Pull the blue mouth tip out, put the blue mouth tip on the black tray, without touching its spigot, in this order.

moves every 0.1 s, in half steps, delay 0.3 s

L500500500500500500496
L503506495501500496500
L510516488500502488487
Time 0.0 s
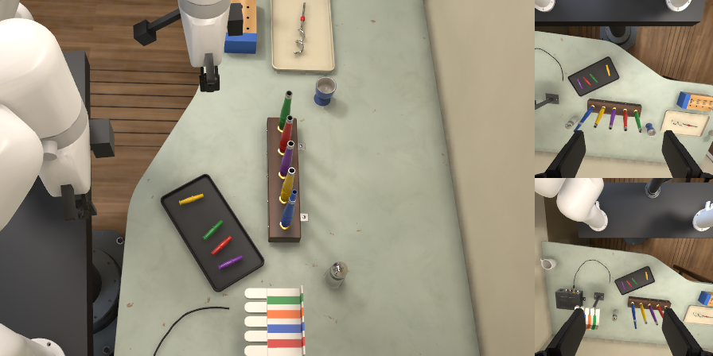C565 R450681327500600500485500599089e397676263 L487702391500600500485500599089e400678434

L518530475500504478500
L524540465503504469489
L527550457504504463500
L528552454503504459489
L529550456501504459500
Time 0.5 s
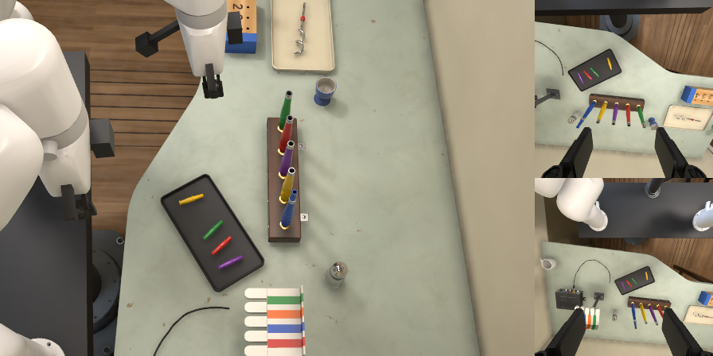C565 R450681327500600500485500599089e397676263 L490707387512599501486501599068e394676435

L527552455501506459490
L524552453503506459500
L524552453503506457490
L526550453503506457500
L527552455503506459490
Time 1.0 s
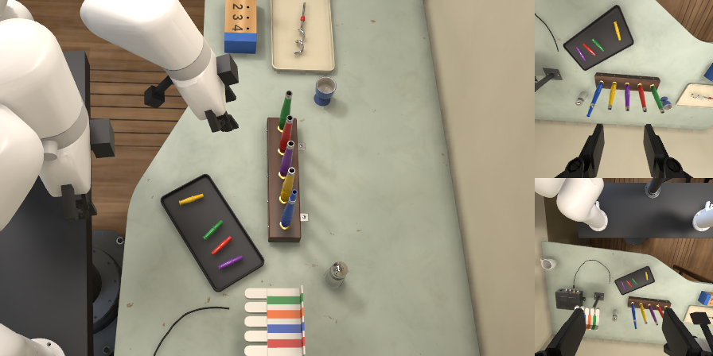C565 R450681327500600500485500599089e397676263 L497720376543590502491502600049e383675436

L526550453501506459500
L528552454501506459500
L529552456501506459500
L531552456503506461500
L535550459503506461500
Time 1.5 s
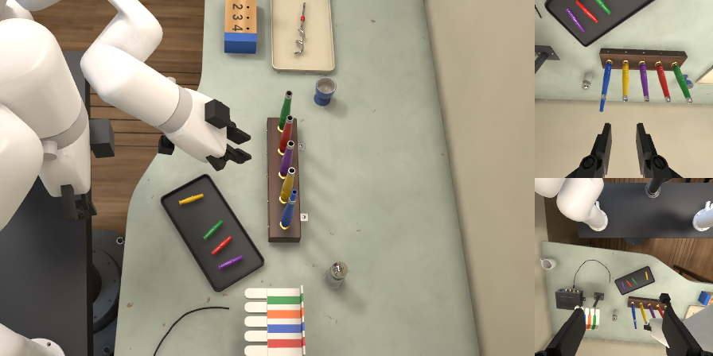C565 R450681327500600500485500599089e397676263 L504732365571570502495502600032e385675435

L542546462503506461500
L541538468502506463500
L539528477500506467500
L530516489500504478500
L521510494500502486500
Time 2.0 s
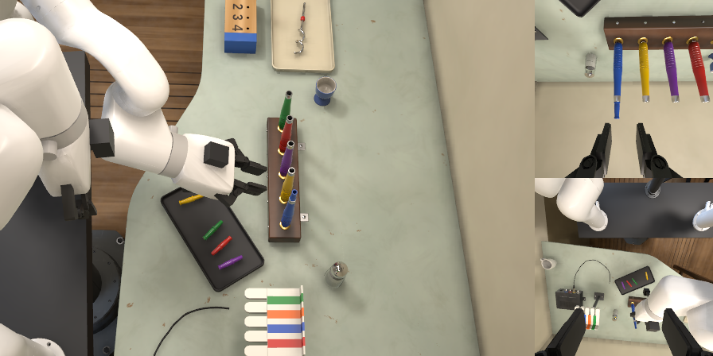C565 R450681327500600500485500599089e397676263 L513744356589545499500500600032e398678431

L512502498
hold
hold
hold
L502500502
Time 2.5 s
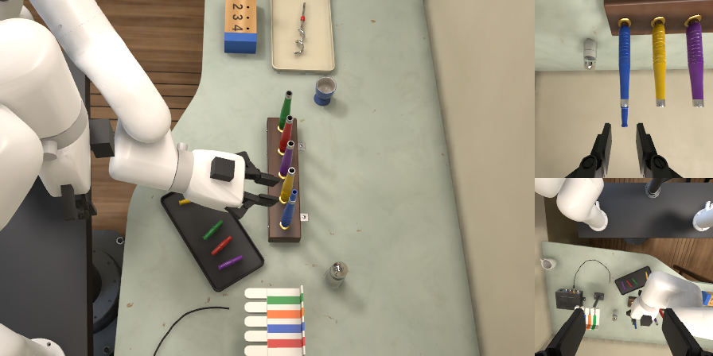C565 R450681327500600500485500599089e397676263 L518746354594535498502500600032e404680429

L514504502
L529508501
L539512501
L536512500
L526508497
L514506500
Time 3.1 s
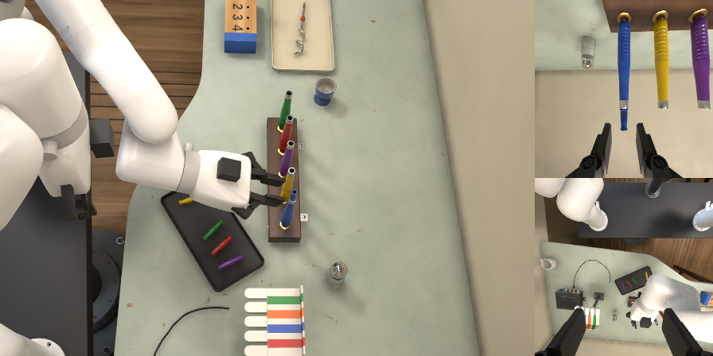C565 R450681327500600500485500599089e397676263 L522747355594535498502500600032e407681428

L506502501
L502498500500500498500
hold
L500502500500500500468
hold
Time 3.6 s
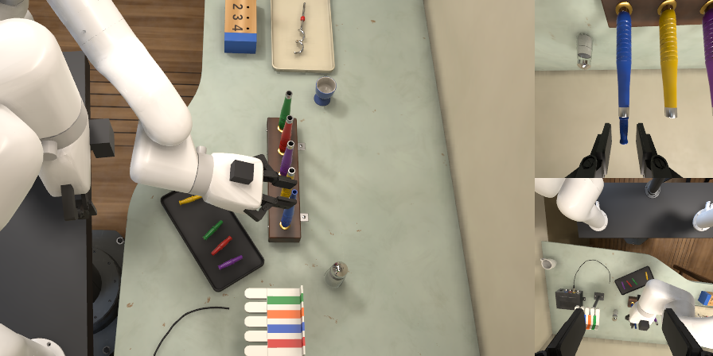C565 R450681327500600500485500599089e397676263 L526748355594534498502500600032e410683428

L500500500
hold
hold
hold
L500494500
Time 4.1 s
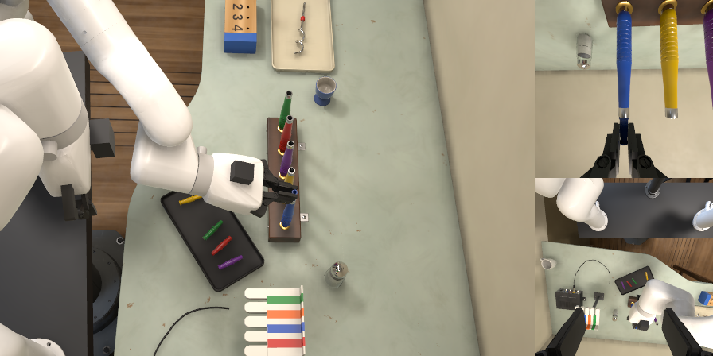C565 R450681327500600500485500599089e397676263 L526748354594534498502500600009e410683428

L500486500
L500474500
L500460500
L500452500
L500462500
L498490502
hold
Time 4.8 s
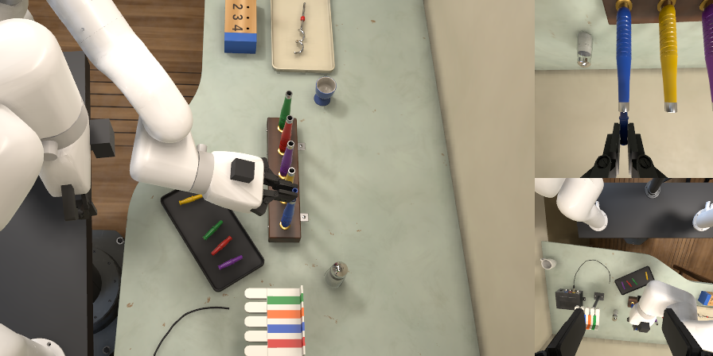C565 R450681327500600500485500599089e397676263 L526743354594534498502500600009e408682429

hold
hold
hold
hold
L500502498
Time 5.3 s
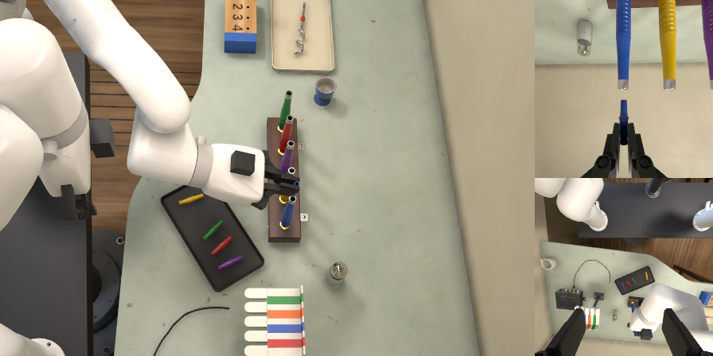C565 R450681327500600500485500599089e397676263 L526740355594534498502500600009e407681429

hold
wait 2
L488502502499498506500
L477504506497496517500
L461508509493494528500
L451514513492490536500
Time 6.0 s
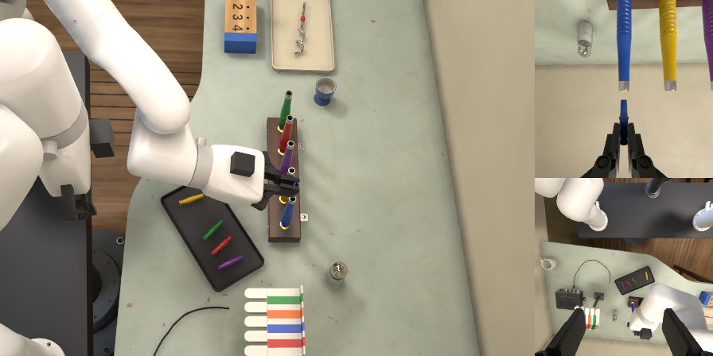C565 R450681327500600500485500599089e397676263 L526740355593535498502500600009e407681429

L449524511491490540500
L449530511491490540500
L453538512489490541500
L455542512489490543500
L457544510491490542500
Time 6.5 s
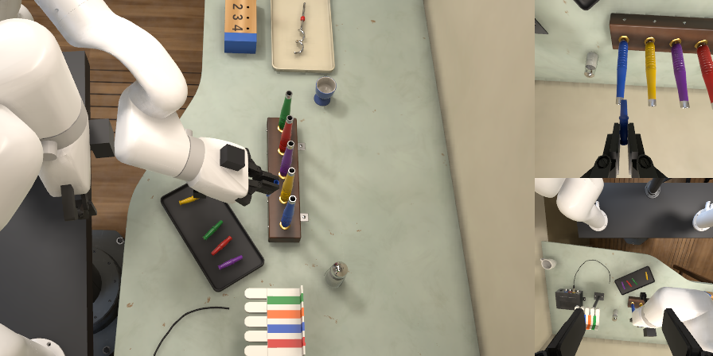C565 R450681327500600500485500599089e397676263 L514744357580560501494507600009e400679431

L459546507491490540500
L461548507491490540500
L463550507491490540500
L467550508491488542500
L467550508489490541500
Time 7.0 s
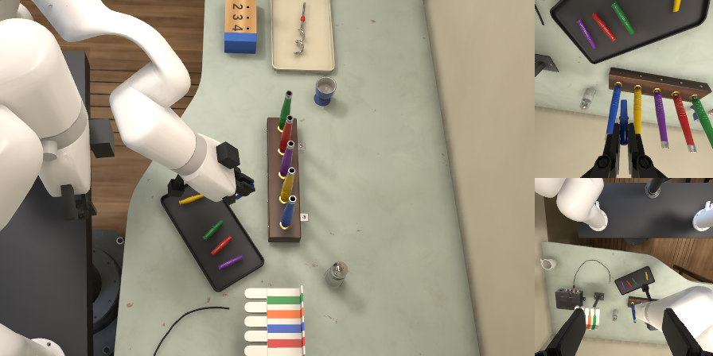C565 R450681327500600500485500599089e397676263 L504755359555583501482511598009e400678432

L468552506489490543500
L471552507491490540500
L472552503491490540500
L475554506491490540500
L479554506489488541500
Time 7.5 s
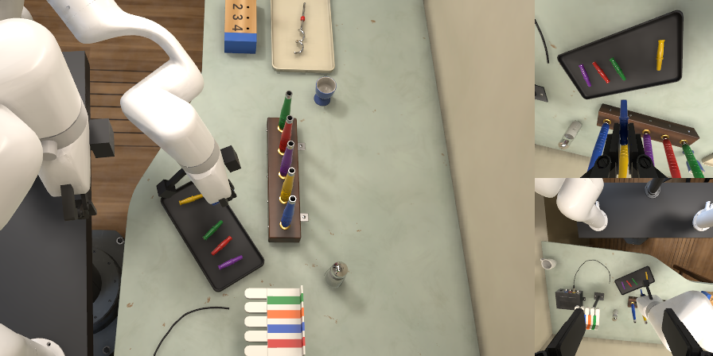C565 R450681327500600500485500599089e397676263 L496768361524597497470511595009e406680433

L478556504489490543500
L480554502491490540500
L482552501491490540500
L486548502492490536500
L491544504491492530500
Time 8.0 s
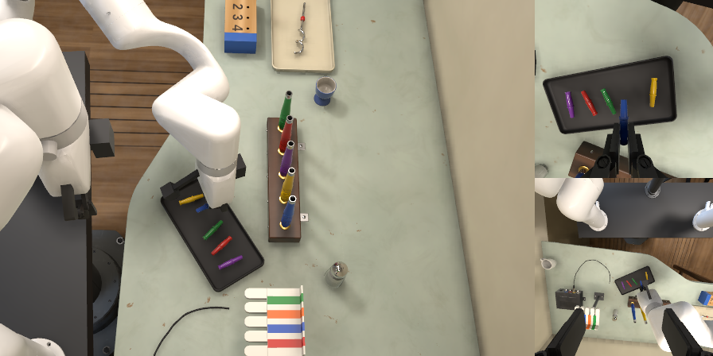C565 R450681327500600500485500599089e397676263 L490781362490599489459506591009e419687434

L494532499494494521500
L496520499497496515500
L500510500
L500506502499500504500
hold
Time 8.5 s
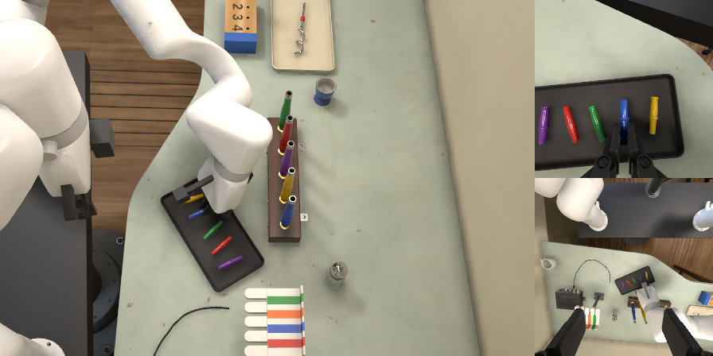C565 R450681327500600500485500599089e397676263 L487790362469593482452501588009e429694436

hold
hold
hold
hold
L500498500
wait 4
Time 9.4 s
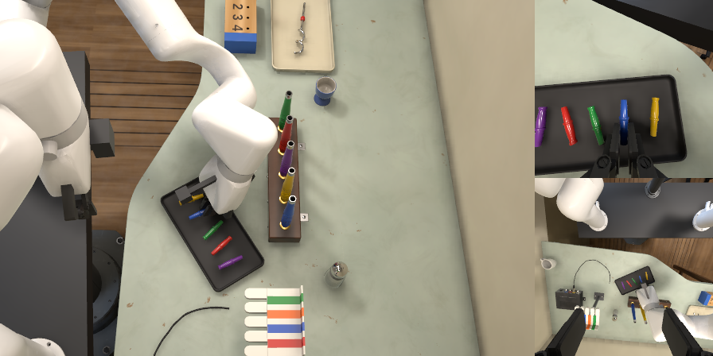C565 R450681327500600500485500599089e397676263 L487791362467593482452500588009e430695436

L500504500
L500510500
L500514500
L500514500
L500510500
L498510500
L500508500
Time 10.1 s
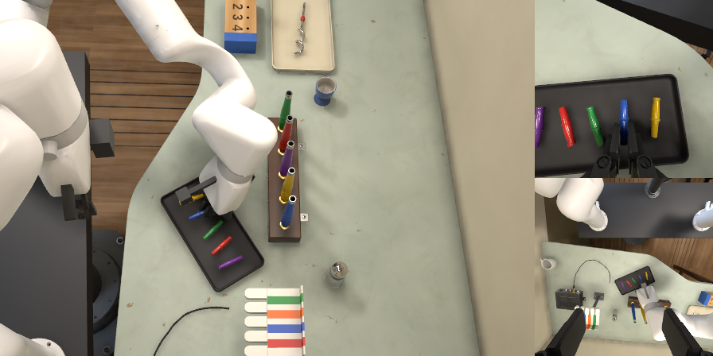C565 R450681327500600500485500599089e397676263 L487792362467593482452500588009e431696436

L500506500
L500504500
hold
hold
hold
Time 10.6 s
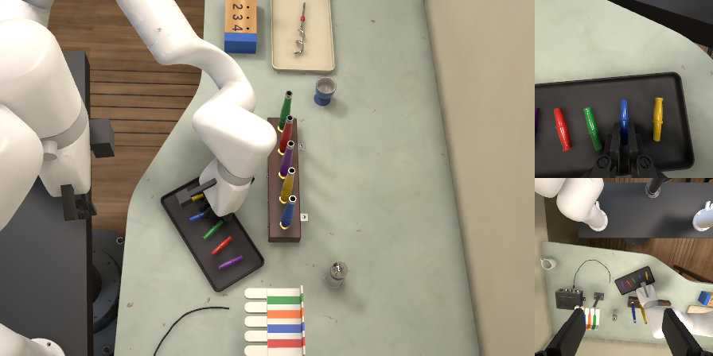C565 R450681327500600500485500599089e397676263 L487794362467593482452500588009e431696436

L500500500500500500512
hold
hold
hold
L500492500
L500478500
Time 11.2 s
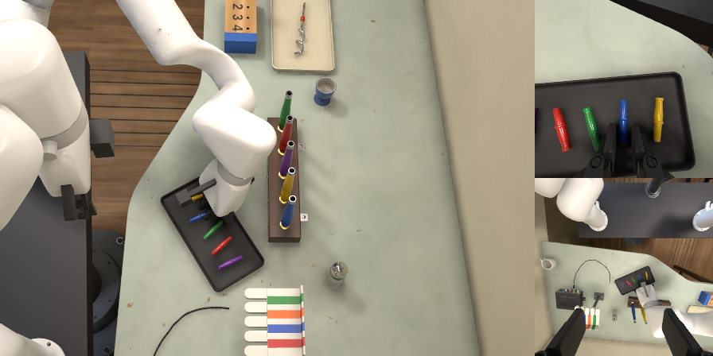C565 R450681327500600500485500599089e397676263 L487795362467593482452500588022e431696436

L502452500500500500523
L502424500
L500404500500500500540
L498396500500500500540
L500408500500500500537
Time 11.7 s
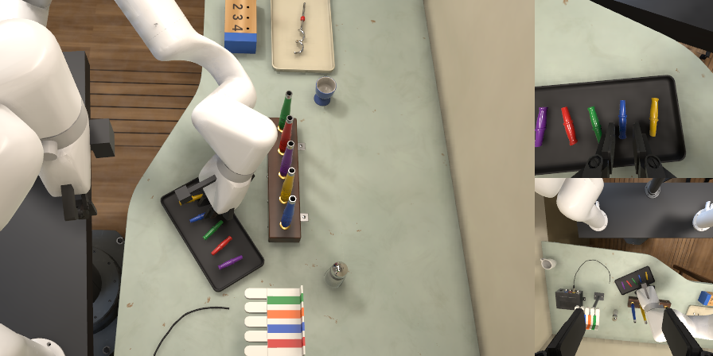C565 R450681327500600500485500599089e397676263 L487786362467593482452500588034e428694436

L500430500
L500456500
hold
L500494500
hold
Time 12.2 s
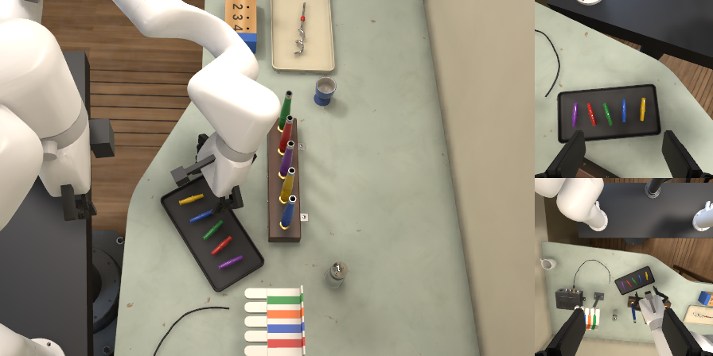C565 R450681327500600500485500599089e397676263 L487767362468593482452501588089e423689436

hold
hold
hold
hold
hold
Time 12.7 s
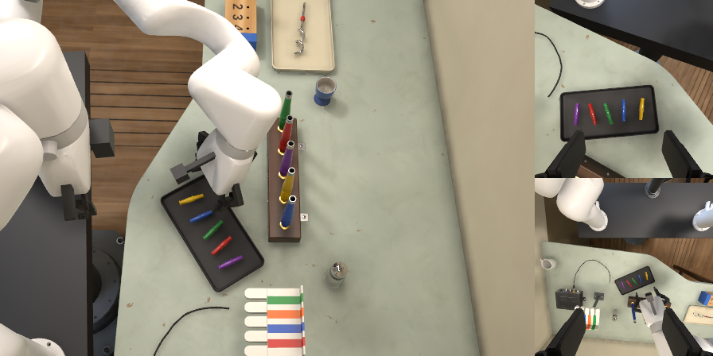C565 R450681327500600500485500599089e397676263 L487766362467593482452501588089e423690436

hold
hold
hold
hold
hold
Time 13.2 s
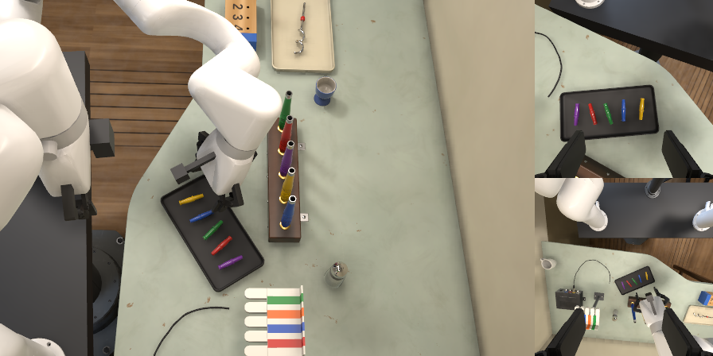C565 R450681327500600500485500599089e397676263 L487766362467593482452500588089e423690436

done
